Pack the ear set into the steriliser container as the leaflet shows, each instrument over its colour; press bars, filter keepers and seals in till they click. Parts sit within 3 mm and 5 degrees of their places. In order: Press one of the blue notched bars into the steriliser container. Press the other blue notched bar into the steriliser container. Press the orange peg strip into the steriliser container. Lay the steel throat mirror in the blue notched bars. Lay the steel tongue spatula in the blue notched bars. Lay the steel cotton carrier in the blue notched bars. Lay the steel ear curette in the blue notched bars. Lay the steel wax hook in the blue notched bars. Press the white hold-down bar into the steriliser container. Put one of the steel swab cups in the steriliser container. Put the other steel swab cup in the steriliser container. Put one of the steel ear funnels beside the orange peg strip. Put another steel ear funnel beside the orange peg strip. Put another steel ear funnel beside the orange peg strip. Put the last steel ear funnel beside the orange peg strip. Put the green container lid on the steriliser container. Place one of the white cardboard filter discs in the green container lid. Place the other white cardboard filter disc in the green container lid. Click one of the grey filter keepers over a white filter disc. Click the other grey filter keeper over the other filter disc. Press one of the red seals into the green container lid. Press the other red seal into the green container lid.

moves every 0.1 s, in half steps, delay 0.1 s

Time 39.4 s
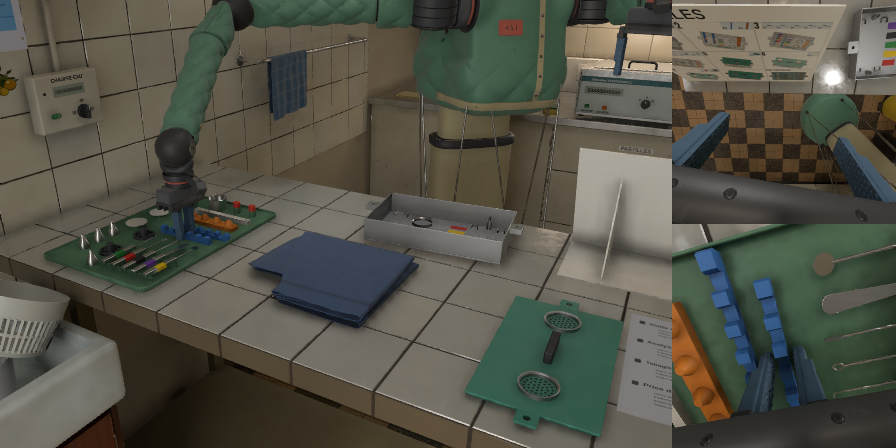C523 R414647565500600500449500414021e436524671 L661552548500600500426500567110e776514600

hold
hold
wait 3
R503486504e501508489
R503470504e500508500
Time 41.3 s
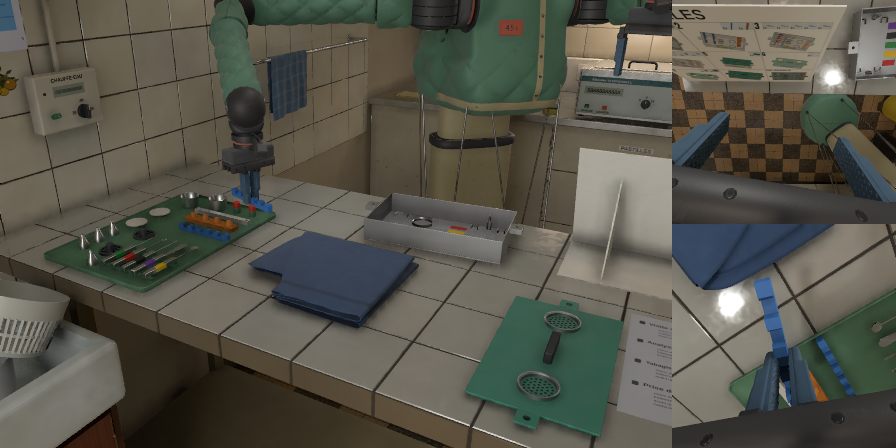C523 R458624563499600500422499437011e435523680 L661552548500600500426500567110e776514600

R634496497501532498500e502506434
R635498495500532500500e505508424
R635500495500530500500
R632500496499530497500
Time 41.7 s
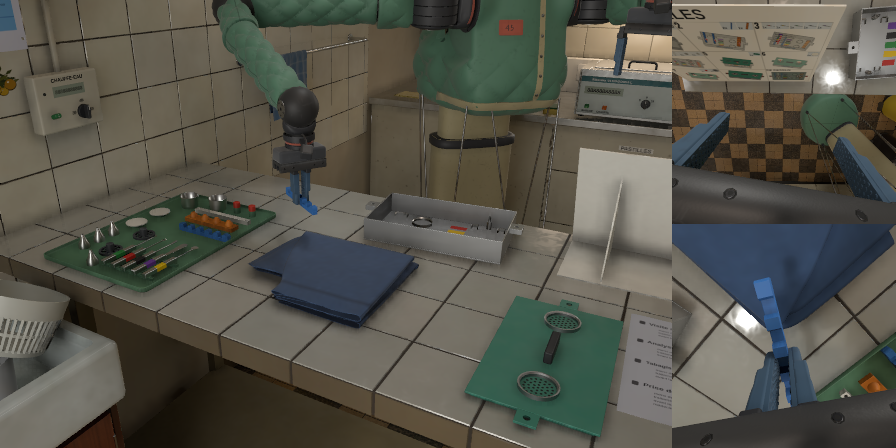C523 R487624562499600500410499457011e436524669 L661552548500600500426500567110e775514600

R634500497499532497500
R636502498500532500500
R632502496500530500500
R635504495501530498500
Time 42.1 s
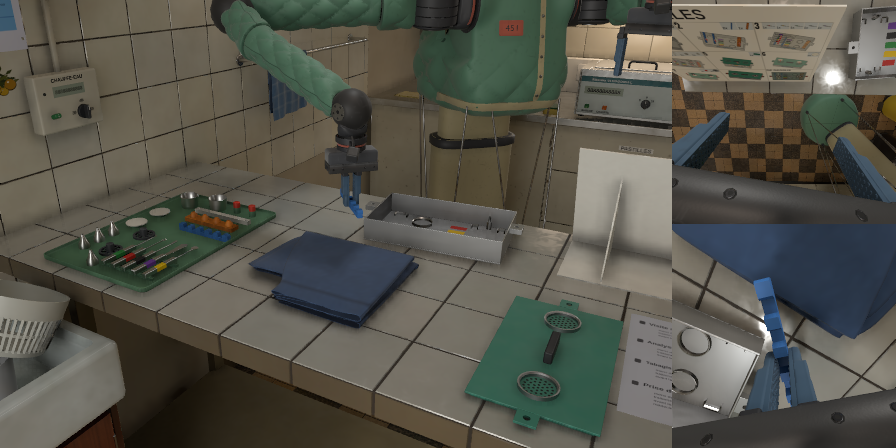C523 R515625560500600499402499478011e438525651 L661552548500600500426500567110e775514599

R634506497501530498500
R631506495500530500500e550514371
R632506496498532499500e561512367
R632508496498532499500
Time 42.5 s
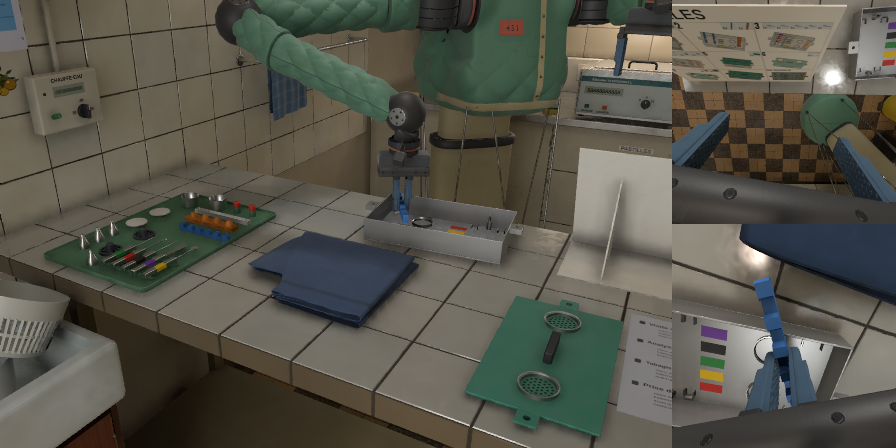C523 R544627559500600500400500501011e446528626 L661552548500600500426500567110e775514599

R630510497500530500500
R628510496500528500500e582528378
R623510497500528500500e585524386
R611508498499526497500e583524403
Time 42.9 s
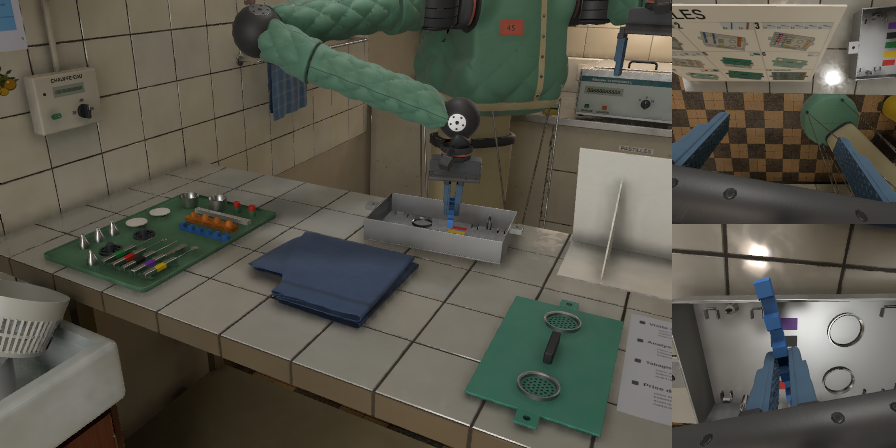C523 R572629557499600500403500524011e461533600 L661552548500600500426500567110e775514599

R590506499499520497500e570522425
R570504500500516500500e557520441
R547502501500512500500e543516459
R528502503500506500500e530508473
